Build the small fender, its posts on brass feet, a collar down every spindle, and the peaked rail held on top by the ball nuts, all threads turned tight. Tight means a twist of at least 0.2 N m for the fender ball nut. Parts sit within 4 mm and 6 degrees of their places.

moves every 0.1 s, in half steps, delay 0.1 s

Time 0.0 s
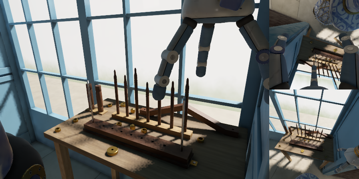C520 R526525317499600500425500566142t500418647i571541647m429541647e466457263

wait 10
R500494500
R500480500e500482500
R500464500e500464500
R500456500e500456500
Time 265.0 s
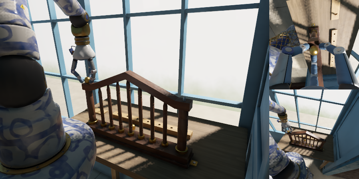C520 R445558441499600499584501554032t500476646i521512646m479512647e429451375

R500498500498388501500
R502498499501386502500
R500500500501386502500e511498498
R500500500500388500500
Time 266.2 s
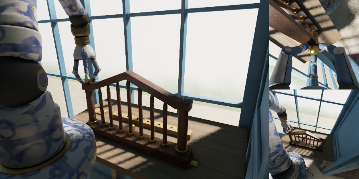C520 R445558441499600499400499502033t500476646i521512646m479512646e440450374

R500500500500388500500
R500500500501394502500e506500498
R500500500501434502500
R500500500500476500500
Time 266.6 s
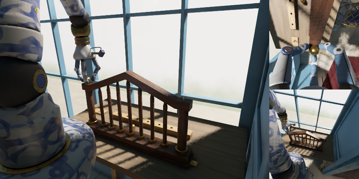C520 R445558441499600499428498431033t500476646i521512646m479512646e441450374

hold
hold
R500498500500504500500t500502500i498499500m502499500
R500498500500508500500t500505500i496498500m504498500
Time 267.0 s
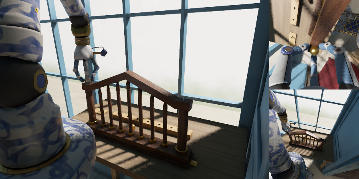C520 R445558441499600499431498428032t500476646i521512646m479512646e441450374

R500500500500516500500i496498500m504498500
R500500500500532500500t500505500i496498500m504498500
R500500500500566500500t500501500i499499500m501499500
R500500500502598499500t500504498i494497497m506497497
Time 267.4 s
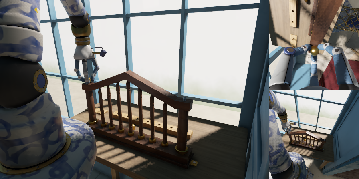C520 R445558441499600499418498443023t500481647i518510647m483510647e441450374

R500500500499612498500t500509495i487493493m512493493
R500498500499616498500t500514493i481490489m518490489
R500498500500616500500
R499498498500616500500i481492490m515490491
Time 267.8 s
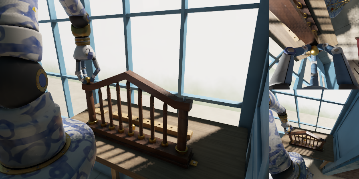C520 R445558441499600499403499523019t500483645i517507646m486509645e438450374

R500498500500616500500i481493490
R500498500500616500500e479500501
R500498500500616500500
R498498501499616498500
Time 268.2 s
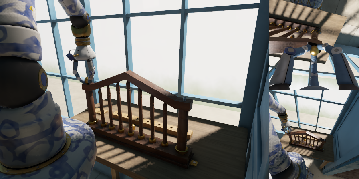C520 R445558441499600499454500589019t500483645i517508646m485509645e434450375

R498496501499616498500
R498496501500616500500
R500498500500616500500
R500498500499614498500
